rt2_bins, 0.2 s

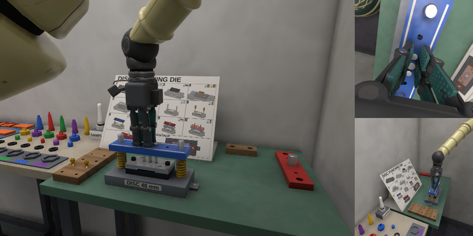R 556 -296 922, 0 0 -100, 98 -21 0, 13. Base. Camera 21 -428 1114, 97 8 -24, 8 -100 0

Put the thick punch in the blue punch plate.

0 128 128 129 127 128 128 255 128 128 128
